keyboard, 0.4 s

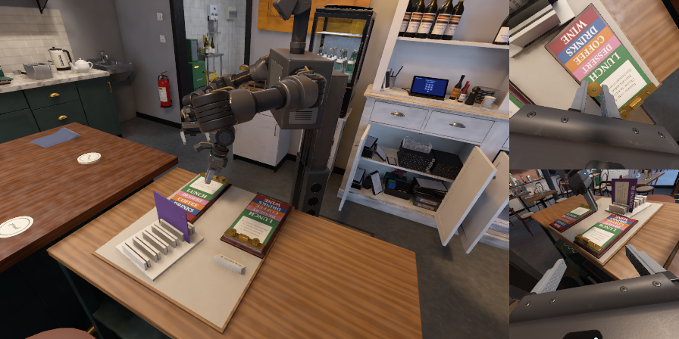R -259 542 1128, 36 36 -86, -92 -4 -39, 110. L -156 569 833, -34 94 -6, -18 0 98, 23. Base. Camera 1546, 3 52 85, 100 -6 0

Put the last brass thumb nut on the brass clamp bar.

L> a21 f10 w88 e10 x23
